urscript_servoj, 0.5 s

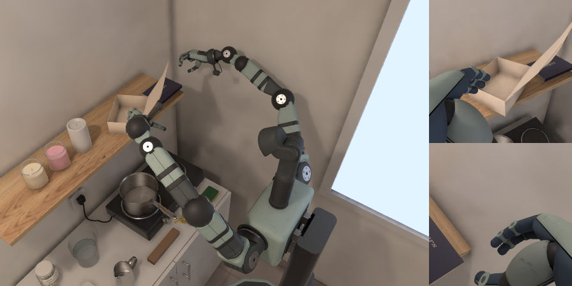R joints 146 33 25 51 -2 -37 -39, 686 -318 1453, 54 25 -80, 76 27 59, 33, tips 13 17 104, 20 62 105, 5 63 105, -9 33 55. L joints 160 19 32 57 -3 -67 29, 530 93 1535, -10 -69 -71, -99 10 4, 81, tips 13 30 91, 18 -108 91, 3 -109 93, -11 -109 89. Torso joints 832. Camera -160 812 2466, 36 -59 -73, -84 -55 4
servoj([2.5445, 0.5710, 0.4357, 0.8878, -0.0354, -0.6527, -0.6781]) # right
rq_move(152) # right
set_thumb([0.013, 0.017, 0.104]) # right
set_index([0.020, 0.062, 0.105]) # right
set_middle([0.005, 0.063, 0.105]) # right
set_ring([-0.009, 0.033, 0.055]) # right
servoj([2.7942, 0.3301, 0.5579, 1.0012, -0.0511, -1.1618, 0.5060]) # left
rq_move(0) # left
set_thumb([0.013, 0.030, 0.091]) # left
set_index([0.018, -0.108, 0.091]) # left
set_middle([0.003, -0.109, 0.093]) # left
set_ring([-0.011, -0.109, 0.089]) # left
set_torso([0.832])

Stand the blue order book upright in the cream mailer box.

servoj([2.3547, 0.6933, 0.4830, 1.0180, -0.3211, -0.1567, -0.8648]) # right
rq_move(135) # right
set_thumb([0.013, 0.014, 0.105]) # right
set_index([0.020, 0.065, 0.105]) # right
set_middle([0.005, 0.065, 0.105]) # right
servoj([2.8001, 0.5998, 0.7122, 1.4136, 0.0208, -0.7376, 0.5046]) # left
